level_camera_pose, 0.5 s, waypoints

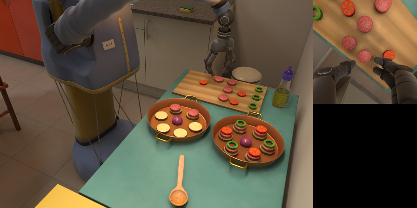R 308 663 1199, 0 100 0, -98 0 -20, 48, tips 0 -36 177, 15 34 178, -15 34 178. Base. Camera 729, 0 59 81, 100 0 0
R577666550500600500402500480048t500500500i500500500m500500500 B500500500

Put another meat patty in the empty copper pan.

R578674546500600500402500480053t500497500i500503500m500503500
